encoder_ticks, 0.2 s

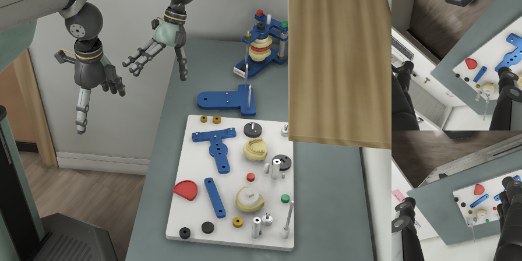R joints 127 21 -105 121 -71 29 100, 408 -52 378, 0 0 -100, 0 100 0, 126, tips 0 -75 145, 23 74 147, 0 74 147, -23 74 147. L joints 93 68 -91 119 -72 23 15, 432 226 282, -9 -46 -88, 62 67 -41, 126, tips 0 76 145, 23 -101 130, 0 -74 147, -23 -101 130. Torso joints 896. Base. Camera 990 -839 1223, -28 66 -70, 92 39 0
3496,2290,850,3426,1244,2377,3188,126,0,-75,145,23,74,147,0,74,147,-23,74,147,3105,2823,1014,3399,1227,2305,2221,126,0,76,145,23,-101,130,0,-74,147,-23,-101,130,896,0,0,2048

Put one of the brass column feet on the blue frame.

3497,2290,851,3426,1243,2378,3188,126,0,-75,145,23,74,147,0,74,147,-23,74,147,3194,2773,921,3395,1225,2294,2351,126,0,76,145,23,-103,129,0,-74,147,-23,-103,129,895,0,0,2048
